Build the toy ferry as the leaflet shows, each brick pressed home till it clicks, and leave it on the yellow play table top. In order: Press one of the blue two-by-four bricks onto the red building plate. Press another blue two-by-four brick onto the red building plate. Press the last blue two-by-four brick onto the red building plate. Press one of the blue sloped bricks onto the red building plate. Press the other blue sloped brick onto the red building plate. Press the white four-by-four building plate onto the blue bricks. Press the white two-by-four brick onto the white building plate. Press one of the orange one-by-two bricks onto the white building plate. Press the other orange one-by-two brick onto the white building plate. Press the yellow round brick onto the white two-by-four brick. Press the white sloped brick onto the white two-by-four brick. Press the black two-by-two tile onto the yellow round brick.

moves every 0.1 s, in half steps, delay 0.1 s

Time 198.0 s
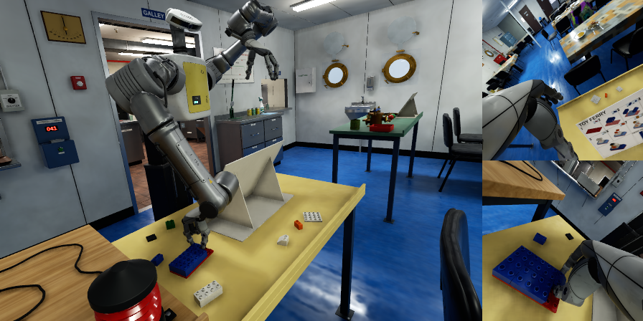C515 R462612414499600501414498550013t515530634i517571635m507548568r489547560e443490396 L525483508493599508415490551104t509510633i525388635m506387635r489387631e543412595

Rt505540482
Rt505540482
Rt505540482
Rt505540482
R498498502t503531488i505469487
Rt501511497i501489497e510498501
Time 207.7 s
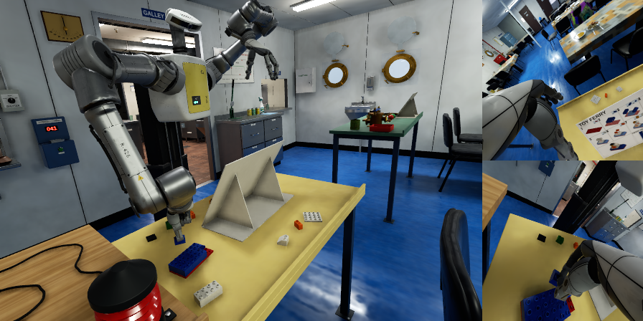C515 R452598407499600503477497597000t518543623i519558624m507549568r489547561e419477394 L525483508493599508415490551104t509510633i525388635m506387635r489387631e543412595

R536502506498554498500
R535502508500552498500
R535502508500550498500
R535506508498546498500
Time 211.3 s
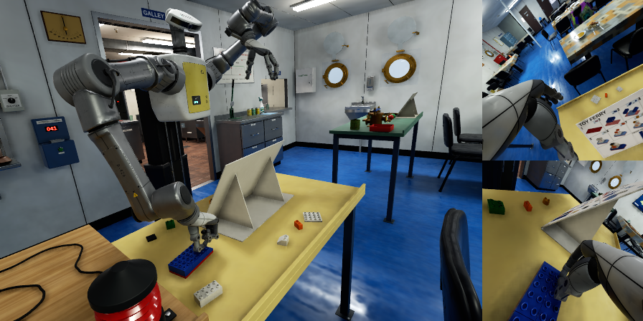C515 R468611409498600496552504585000t518542622i519558623m507548571r489546563e417485395 L525483509493599508415490551104t509510633i525388635m506387635r489387631e543412595

Rt501508497
R498508502t501509497i501492497m500500499r500501499
R498500502t501508498
R498500502500498500500
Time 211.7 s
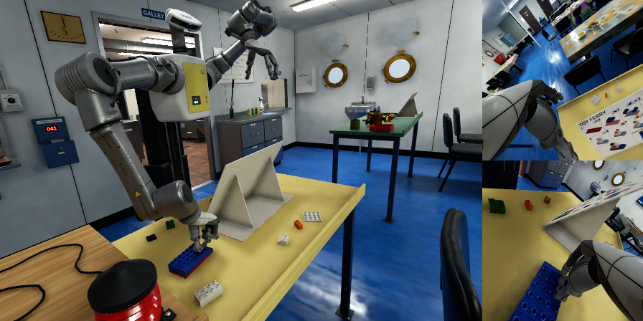C515 R468611409497600494551506586000t518542622i520558622m507549569r489546561e417485394 L525483508493599508415490551104t509510633i525388635m506387635r489387631e543412595

R498500502
Rt501508497
Rt501508497
Rt501508497
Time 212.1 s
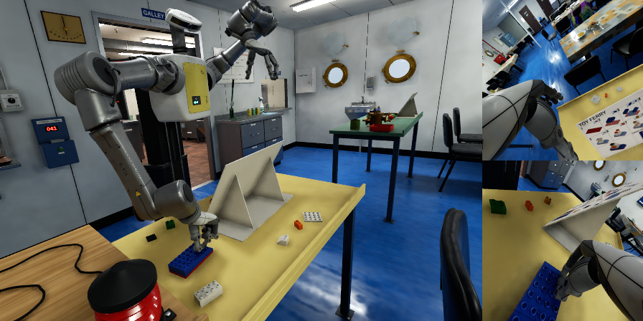C515 R468611409497600494551506586000t518542622i519557623m507549568r489547560e417485394 L525483508493599508415490551104t509510633i525388635m506387635r489387631e543412595

R498500502t501508497
R498498504t501508497i501493497
Rt501505498i501496498m500500502r500499502
Rt500499499i500502500m499498508r500497507
Rt499495500i499507501m499499506r500499507
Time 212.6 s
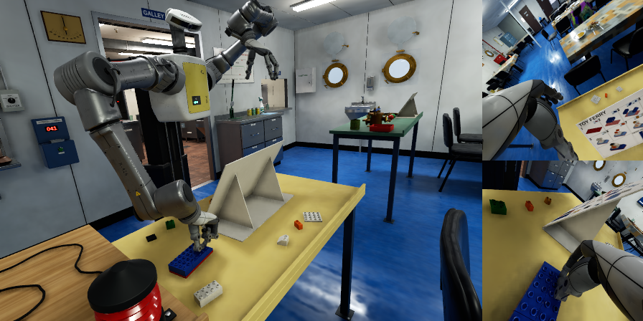C515 R468611409497600495551506586000t518543622i520557623m507548569r489546561e417484394 L525483508493599508415490551104t509510633i525388635m506387635r489387631e543412595

Rt499494500i499507501m499499509r500497508
Rt499493501i499507501r500499505
Ri499505501m500500505
Rt499497500i499501500
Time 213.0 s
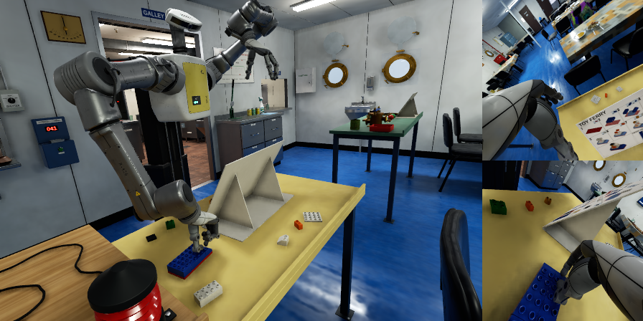C515 R468611409497600495551506586002t517537622i519565624m506547579r489543571e417485394 L525483508493599508415490551104t509510633i525388635m506387635r489387631e543412595

R500498502498500502500i500499500
R500498502491500505500
R501498506483500508500
R501498506481500512500t500500501
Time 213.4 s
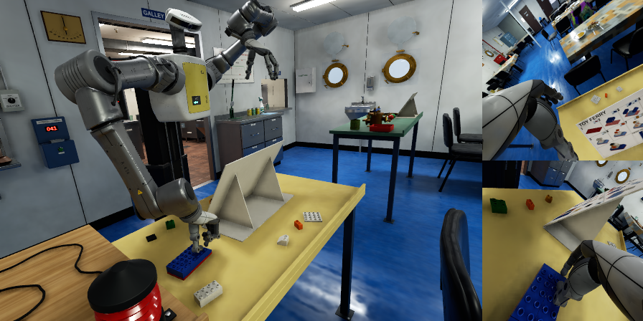C515 R467611409494599490551511586005t517535622i519565624m507547580r489544571e418484394 L525483508493599508415490551104t509510633i525388635m506387635r489387631e543412595

R501496506481500512500t500501501
R501496506483500510500
R502494504487500507500t501502500
R500490502494500503500
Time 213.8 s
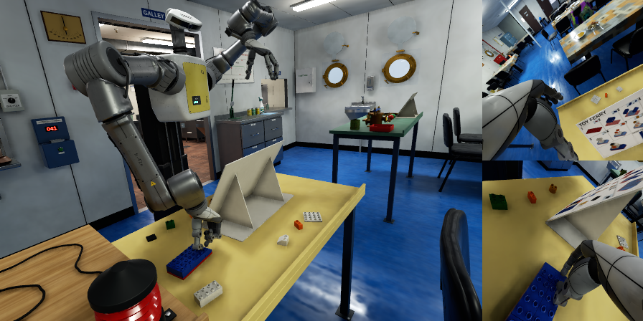C515 R468611409487596477549527583004t517536623i519565624m507547580r489544571e425480394 L525483508493599508415490551104t509510633i525388635m506387635r489387631e543412595

R500488502
R498484502504500498500
R498478502511500495500
R496474500515500492500
